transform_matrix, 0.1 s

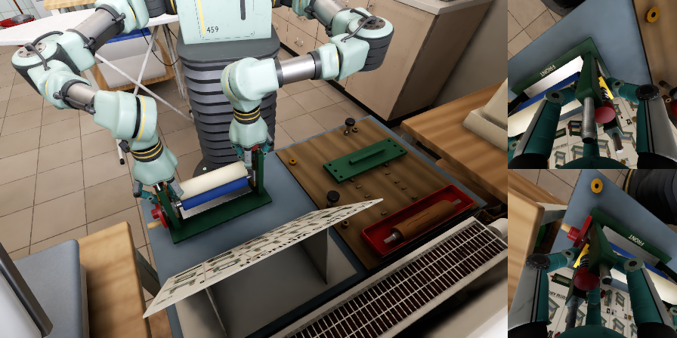R 543 -194 861, -4 -2 -100, -32 95 -1, 20, tips 0 -28 146, 9 9 142, -8 10 142. L 466 21 861, -1 2 -100, -33 94 3, 17, tips 0 31 146, 5 -8 142, -5 -8 143. Base. Camera 938 -23 1369, -66 7 -75, 13 99 -2
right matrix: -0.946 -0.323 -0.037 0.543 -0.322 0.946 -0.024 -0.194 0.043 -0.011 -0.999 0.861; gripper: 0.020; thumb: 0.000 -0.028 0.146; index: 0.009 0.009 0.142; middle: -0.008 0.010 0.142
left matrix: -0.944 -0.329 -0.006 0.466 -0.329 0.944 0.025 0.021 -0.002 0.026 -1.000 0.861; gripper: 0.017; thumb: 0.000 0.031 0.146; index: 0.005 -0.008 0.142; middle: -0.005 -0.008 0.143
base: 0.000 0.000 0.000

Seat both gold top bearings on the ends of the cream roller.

right matrix: -0.946 -0.323 -0.038 0.543 -0.323 0.946 -0.025 -0.195 0.044 -0.012 -0.999 0.861; gripper: 0.021; thumb: 0.000 -0.030 0.146; index: 0.010 0.010 0.142; middle: -0.010 0.010 0.142
left matrix: -0.944 -0.329 -0.007 0.466 -0.329 0.944 0.027 0.021 -0.003 0.028 -1.000 0.860; thumb: 0.000 0.032 0.146; index: 0.007 -0.008 0.142; middle: -0.007 -0.008 0.143
